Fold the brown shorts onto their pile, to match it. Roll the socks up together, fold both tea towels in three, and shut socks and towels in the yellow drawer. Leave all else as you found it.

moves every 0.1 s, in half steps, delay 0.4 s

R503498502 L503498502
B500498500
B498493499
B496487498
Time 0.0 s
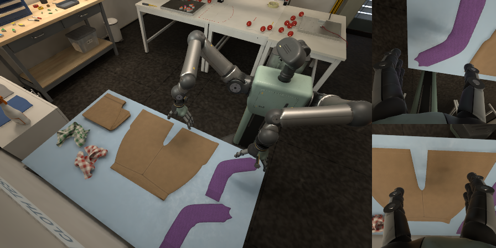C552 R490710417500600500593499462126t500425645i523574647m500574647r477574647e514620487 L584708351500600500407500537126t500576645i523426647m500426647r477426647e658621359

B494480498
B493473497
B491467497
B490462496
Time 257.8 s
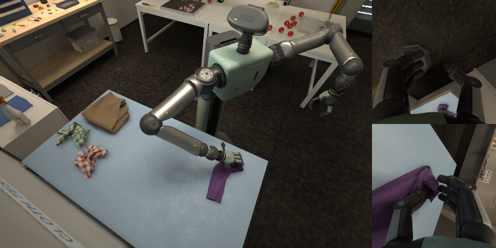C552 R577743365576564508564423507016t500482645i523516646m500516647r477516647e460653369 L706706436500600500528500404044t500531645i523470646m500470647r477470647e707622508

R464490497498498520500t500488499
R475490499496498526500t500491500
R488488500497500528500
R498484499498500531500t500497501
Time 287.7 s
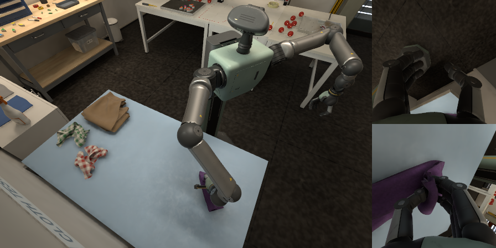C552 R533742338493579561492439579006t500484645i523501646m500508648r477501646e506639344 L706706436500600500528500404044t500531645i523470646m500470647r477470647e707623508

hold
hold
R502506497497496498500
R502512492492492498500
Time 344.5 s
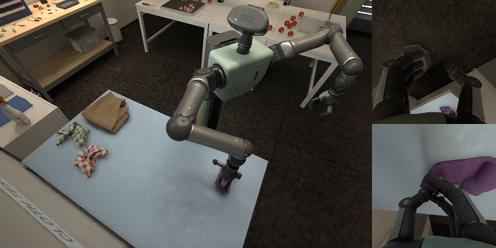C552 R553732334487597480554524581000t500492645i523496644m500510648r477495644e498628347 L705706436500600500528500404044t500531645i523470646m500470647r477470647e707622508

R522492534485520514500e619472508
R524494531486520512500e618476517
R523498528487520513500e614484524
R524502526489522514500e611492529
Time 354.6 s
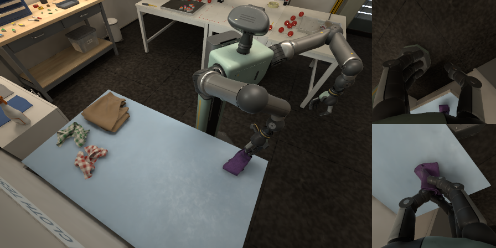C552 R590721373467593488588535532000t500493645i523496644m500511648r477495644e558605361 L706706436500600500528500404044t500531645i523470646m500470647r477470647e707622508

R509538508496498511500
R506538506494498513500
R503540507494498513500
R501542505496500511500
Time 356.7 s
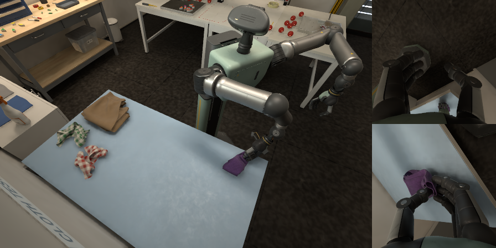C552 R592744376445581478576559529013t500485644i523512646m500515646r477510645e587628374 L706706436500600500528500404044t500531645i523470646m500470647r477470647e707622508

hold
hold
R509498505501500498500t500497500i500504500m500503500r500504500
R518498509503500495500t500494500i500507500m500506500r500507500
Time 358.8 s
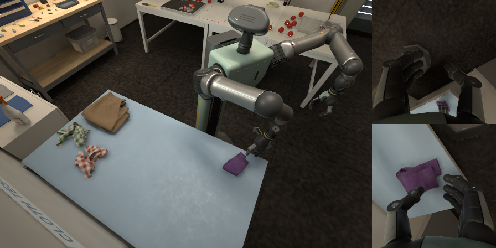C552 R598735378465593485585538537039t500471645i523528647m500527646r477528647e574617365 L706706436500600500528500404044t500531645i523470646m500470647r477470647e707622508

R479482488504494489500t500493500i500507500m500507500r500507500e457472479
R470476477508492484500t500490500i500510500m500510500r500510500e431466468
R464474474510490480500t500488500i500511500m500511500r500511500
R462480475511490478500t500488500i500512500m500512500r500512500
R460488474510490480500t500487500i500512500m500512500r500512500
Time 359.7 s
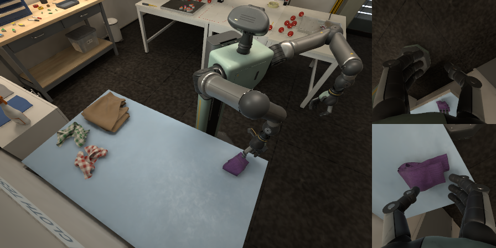C552 R590730372483598491586519547067t500457645i523542647m500542647r477542647e549609355 L706706436500600500528500404044t500531645i523470646m500470647r477470647e707623508

R465498481503494495500t500488500i500511499m500512500r500512499e436524482
R474498489502496497500t500490500i500511499m500512500r500511499e458520489
R484500495t500488500i500511499m500511500r500509500
Rt500492500i500508500m500508500r500507500
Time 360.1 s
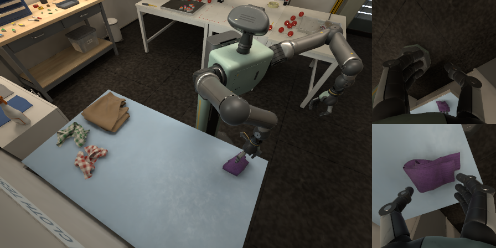C552 R581729366489599493584513552095t500443645i523557647m500556647r477556647e533612349 L706706436500600500528500404044t500531645i523470646m500470647r477470647e707623508

Ri500505500r500505500
Rt500496500r500503500
hold
hold
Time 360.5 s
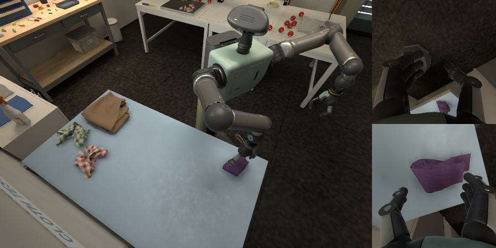C552 R577729364492600495583510554124t500429645i523571646m500571647r477570647e526615348 L706706436500600500528500404044t500531645i523470646m500470647r477470647e707622508

R494504499501498498500t500504500i500496500m500496500r500496500
R489510496503494495500t500505500i500495500m500495500r500495500
R484516495505492491500i500495500r500495500e457530490
R481520493508490491500t500503500i500496500m500496500r500496500e446546489
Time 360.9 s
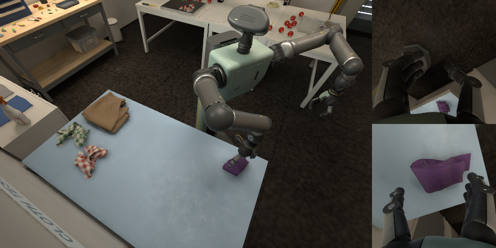C552 R577729364491599494583510554126t500424645i523574647m500574647r477574646e526615348 L706706436500600500528500404044t500531645i523470646m500470647r477470647e707622508

R483522494508490491500t500503500r500497500e445546490
R486524496506490490500t500501500i500499500m500500499r500499500e452540494
R491524499505492491500t500504501i500498500m500499500r500498500e463536496
R494524499504494493500t500500499i500500499r500500499e472534497
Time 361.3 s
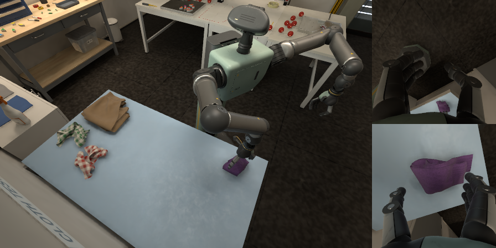C552 R575733362496600498580504559121t500429646i523568647m500568647r477568647e518620346 L706706436500600500528500404044t500531645i523470646m500470647r477470647e707622508

R497524501503496495500t500501500i500499500r500499500e483530497
R498524499503498495500t500505501i500497501m500496501r500497501e494522499
R497526501503500495500t500500499i500501500m500500499r500501500e494518499
R496526502i500501500m500500499r500501500e497522498
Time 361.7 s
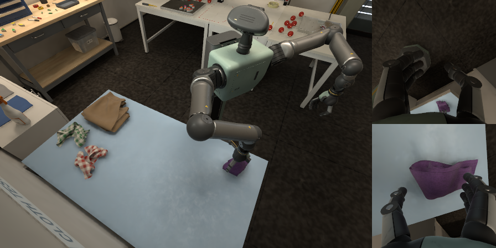C552 R573738362502600502577497564117t500432646i523565647m500567647r477566647e509628345 L706706436500600500528500404044t500531645i523470646m500470647r477470647e707623508

R497520501502500497500e494522499
R498512499m500501500e491522499
R499506502
R498502503
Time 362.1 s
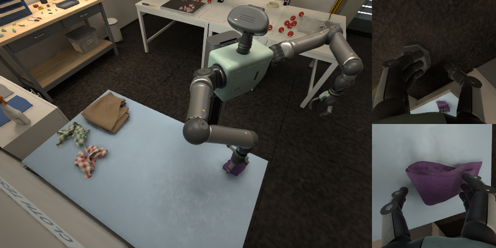C552 R573744362505600504576493565114t500434645i523565647m500565647r477565647e508633345 L706706436500600500528500404044t500531645i523470646m500470647r477470647e707623508

hold
hold
hold
hold
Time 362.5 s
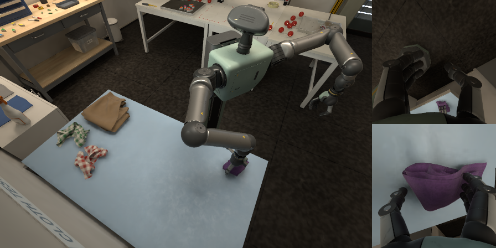C552 R573746362506600505576492565116t500432645i523566647m500566647r477566647e506636345 L706706436500600500528500404044t500531645i523470646m500470647r477470647e707622508

hold
hold
R499498502
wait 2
R498500499t500503500i500499500m500498500r500499500
R497502498t500506500i500496500m500495500r500495500
R497502501501502498500t500509500i500492500m500491500r500492500
Rt500510500i500490500m500490500r500490500
Rt500509500i500489500m500489500r500489500
Ri500489500m500489500r500489500
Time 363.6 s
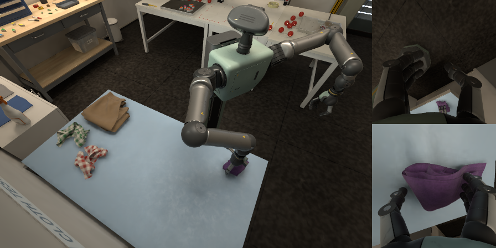C552 R573746361506600505576492565113t500434645i523565647m500565647r477565647e506636345 L706706436500600500528500404044t500531645i523470646m500470647r477470647e707622508

R499498502503500499500t500506500i500489500m500488500r500489500
Rt500506500i500489500m500488500r500489500
R499498502501500498500t500507500i500489500m500488500r500489500
Rt500508500i500488500m500488500r500488500
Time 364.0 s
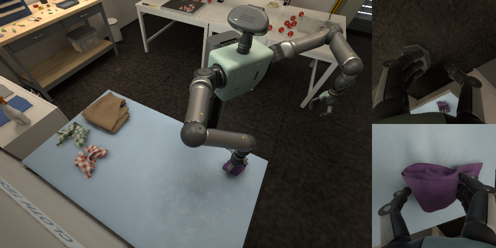C552 R573746362507600506576491564092t500444645i523553647m500553647r477553647e506636345 L706706436500600500528500404044t500531645i523470646m500470647r477470647e707622508

Rt500509500i500488500m500488500r500488500
R499500502501500498500t500510500i500488500m500488500r500488500
Rt500510500i500489500m500490500r500489500
R499500502501500498500t500510500i500494500m500495500r500494500
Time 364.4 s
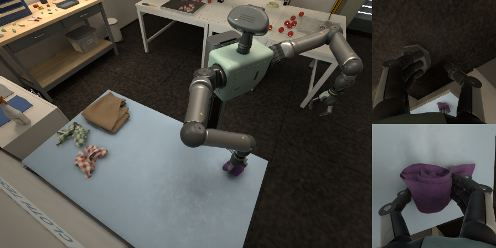C552 R573746362508599507576490564072t500449645i523541647m500540647r477541647e505636345 L706706436500600500528500404044t500531645i523470646m500470647r477470647e707622508

Rt500511500i500496500m500496500r500496500
R499498502501500498500t500512500
Rt500501500i500498500r500498500
R499498502502500497500t500504499i500495499m500495499r500494499
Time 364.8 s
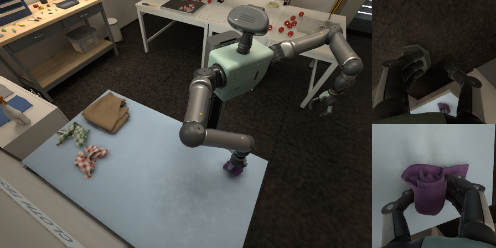C552 R573746362509599507576489564050t500459645i523527647m500527647r477527647e504636345 L706706436500600500528500404044t500531645i523470646m500470647r477470647e707622508

R499500502t500507498i500492499m500493499r500492499
R499500502501500498500t500509497i500492498m500493498r500492498
R499500502501500498500t500508498i500494499m500494499r500494499
R499498502502500497500t500506499i500495499m500495499r500495499
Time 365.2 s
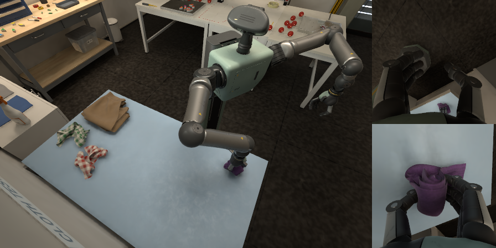C552 R574746362510599508576487564040t500467645i523525647m500525647r477525647e503637345 L706706436500600500528500404044t500531645i523470646m500470647r477470647e707622508

R499498502502500497500t500503500i500497500m500497500r500497500
R499500502502500497500t500501500i500499500r500499500
R499500502502500497500t500500501
R499500502504500498500t500499501
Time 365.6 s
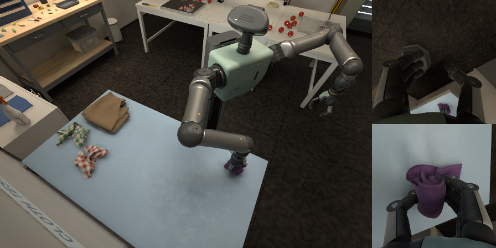C552 R574746362512599510576485564026t500474643i523517646m500518645r477517646e502637345 L706706436500600500528500404044t500531645i523470646m500470647r477470647e707622508

R499500502504500498500t500499501i500500501m500500501
R497500501502500497500
R497498501503500495500
Rm500499500r500500501
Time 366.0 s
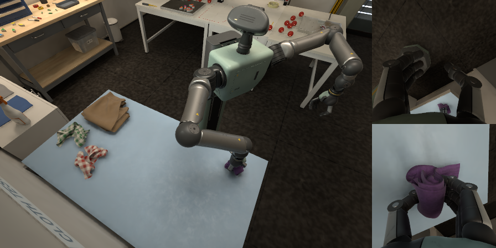C552 R574746362514598511575482563026t500473644i523516646m500517646r477516646e500638346 L706706436500600500528500404044t500531645i523470646m500470647r477470647e707622508

hold
R499500502501500498500
Rr500499500
Ri500499500
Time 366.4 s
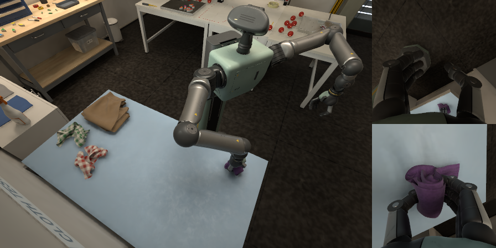C552 R574746362516598514575479563028t500472645i523517647m500518647r477517646e498638346 L706706436500600500528500404044t500531645i523470646m500470647r477470647e707622508

Ri500498500m500498500r500498500
Rt500505499i500497499m500496499r500497499
Ri500497499r500496499
Rt500505499i500497499
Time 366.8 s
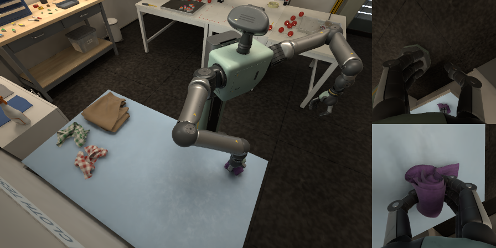C552 R574746362517598514575478563027t500472645i523516647m500517647r477516647e498638346 L706706436500600500528500404044t500531645i523470646m500470647r477470647e707622508

Rt500505499i500497499m500497499
hold
Rr500498499
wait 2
Ri500498500
R499498502r500498500
R499492502498500503500
R499482502495500504500m500497499
R499474502494500506500t500504499i500498499
R499470502492500509500
R497466501486500515500r500498499
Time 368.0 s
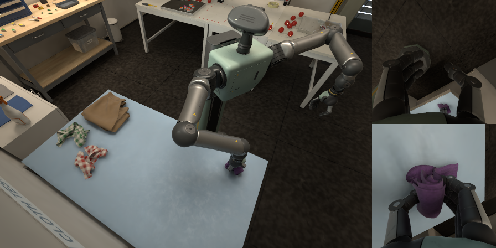C552 R574746362516598514575479563022t500475644i523514646m500515646r477514646e498638346 L706706436500600500528500404044t500531645i523470646m500470647r477470647e707622508

R494468499483500520500i500498500m500497500
R488468497482498522500e566460495
R483470494481500524500
R479478492478500524500t500504499
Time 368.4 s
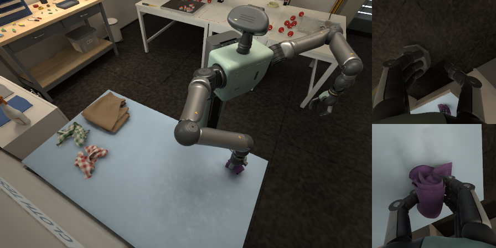C552 R574740362509599507576489564021t500475644i523513646m500515646r477513646e503633345 L706706436500600500528500404044t500531645i523470646m500470647r477470647e707622508

R478486494478500524500
R480494495480500525500r500498500e587474506
R483498494480500525500e597464514
R484500495478500524500e603470520
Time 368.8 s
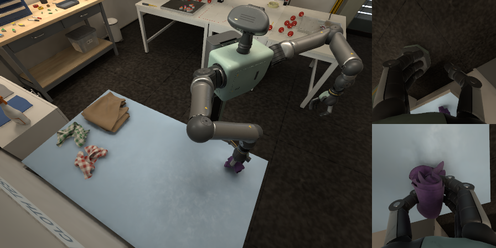C552 R570734361492599493576511564020t500476644i523512646m500514646r477513646e517626345 L706706436500600500528500404044t500531645i523470646m500470647r477470647e707622508

R484500495479500523500t500504499i500498499m500497499e601476526
R488500497484500518500e582480526
R489502498489500514500e560494520
R492500498493500508500e533500511
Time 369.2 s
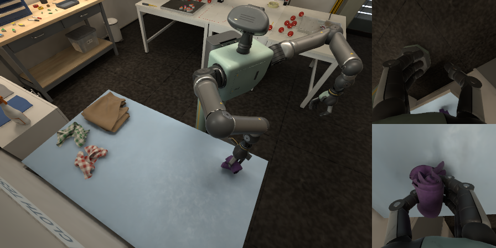C552 R567733359476595480572531561020t500476644i523512646m500514646r477512646e537619348 L706706436500600500528500404044t500531645i523470646m500470647r477470647e707622508

Re511498504
R497500501
hold
hold
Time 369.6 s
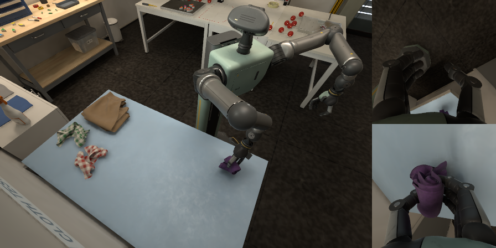C552 R564734358464588470567547557019t500476644i523512646m500513646r477512646e550617352 L706706436500600500528500404044t500531645i523470646m500470647r477470647e707622508

hold
hold
hold
hold
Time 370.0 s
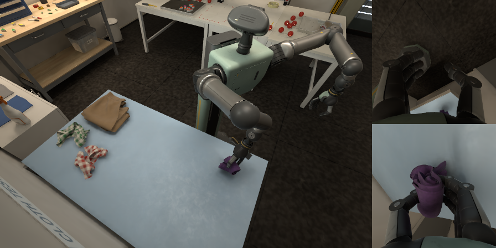C552 R564734358464588469567547557019t500476644i523512646m500513646r477512646e550617352 L706706436500600500528500404044t500531645i523470646m500470647r477470647e707622508

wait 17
R499504502499500502500
R500510504497500505500
R501514505494500506500e541514513
R504516505493500508500e551510519
R505516508493500508500e556512524
R505514510493500508500e550514521
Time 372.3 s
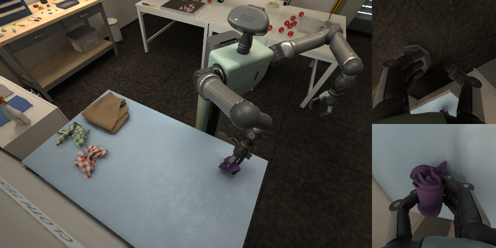C552 R565734358463588469567548557019t500476644i523512646m500513646r477512646e552618352 L706706436500600500528500404044t500531645i523470646m500470647r477470647e707623508

R508512510494500506500e543516519
R510512511495500504500e538516518
R510512511495500504500e537516520
R512510512495500504500e542510527
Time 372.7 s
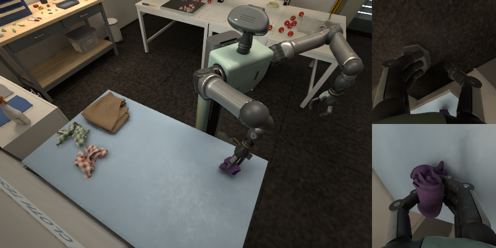C552 R566738360458584465564555554019t500476644i523511646m500513646r477512646e563620357 L706706436500600500528500404044t500531645i523470646m500470647r477470647e707622508

R512508512498500503500e537506527
R513508513499500502500e530504523
R511508513e521506515
R509508512501500498500
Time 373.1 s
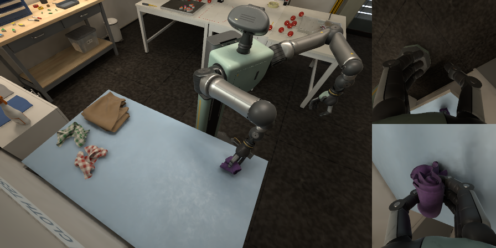C552 R569741362455580461561560552019t500476644i523511646m500513646r477512646e572623362 L706706436500600500528500404044t500531645i523470646m500470647r477470647e707622508

R512506512502500497500
R512506512502500497500
R508504510
R505502508501500498500
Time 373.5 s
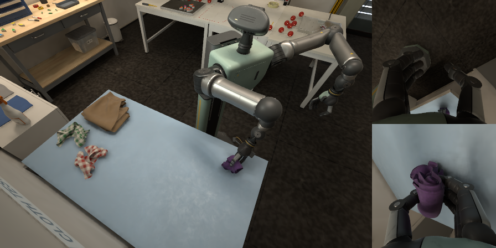C552 R571743365454580461561560552019t500476644i523511646m500513646r477512646e576624365 L706706436500600500528500404044t500531645i523470646m500470647r477470647e707622508

R502500504
hold
hold
R494498499509500489500
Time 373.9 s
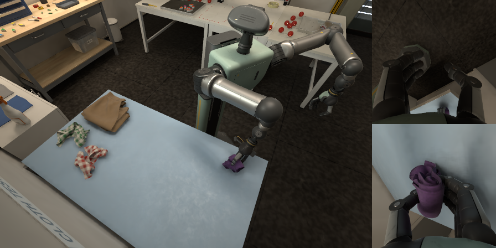C552 R574744367455581462562559552019t500476644i523511646m500513646r477512646e577625365 L706706436500600500528500404044t500531645i523470646m500470647r477470647e707622508

R490496497517500480500
R490500497522500476500e407482442
R492506498523500474500e393502438
R494508499524500472500e380514439
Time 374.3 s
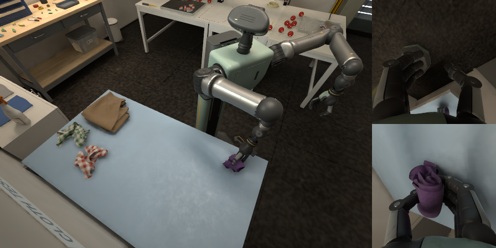C552 R574744367458583464564555554019t500476644i523511646m500513646r477512646e575624363 L706706436500600500528500404044t500531645i523470646m500470647r477470647e707622508

R494506499523500474500e377522449
R494504499521500473500e370530459
R493504500520500475500e371536469
R494502499518500478500e388540481
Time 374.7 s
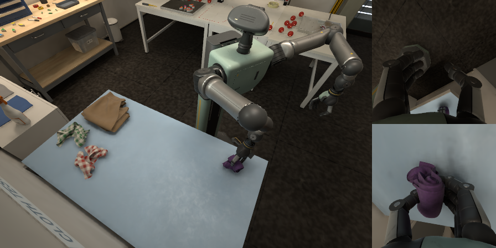C552 R573745366475595479572532561019t500476644i523511646m500513646r477512646e552623351 L706706436500600500528500404044t500531645i523470646m500470647r477470647e707622508

R494502499515500483500e410536490
R496502500509500489500
hold
hold
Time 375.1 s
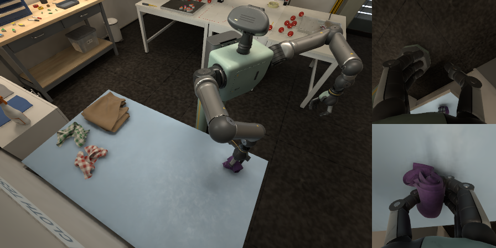C552 R573746366493600494576510565019t500477644i523511646m500513646r477512646e526630344 L706706436500600500528500404044t500531645i523470646m500470647r477470647e707623508

hold
R497502501
Rt500500501i500502501m500501500r500501500
R496504500501502498500t500487503i500518504m500517503r500518503
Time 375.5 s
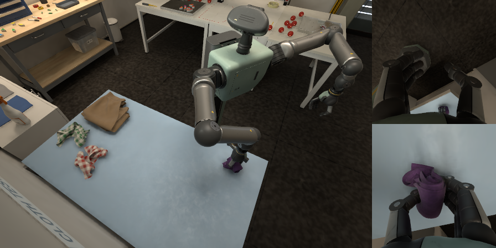C552 R573746366498600498576503565018t500477644i523511646m500513646r477512646e518632344 L706706436500600500528500404044t500531645i523470646m500470647r477470647e707623508

R494504499504502498500t500470503i500532504m500531503r500531503
R492504498t500466501i500537501m500536501r500536501e484516500
R492502498t500467498m500527499r500526499e482520499
R492500498t500477496i500520497m500519497r500520497e488518500
R495498497t500491498e493512500
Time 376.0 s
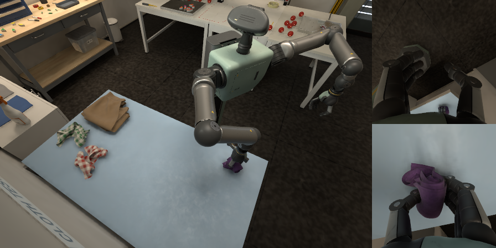C552 R573747365498600499577502564042t500467646i523526649m500527649r477527649e517633344 L706706436500600500528500404044t500531645i523470646m500470647r477470647e707623508

R492498498t500499499i500507498
R492498498
R492500498t500502500
R495500497
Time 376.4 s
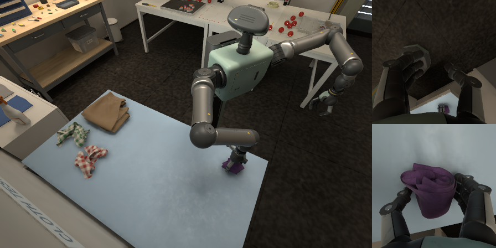C552 R572747365498600499577502564099t500438645i523554648m500555648r477554648e514636344 L706706436500600500528500404044t500531645i523470646m500470647r477470647e707623508

R495498497
R495498497
R494498499
R494498499
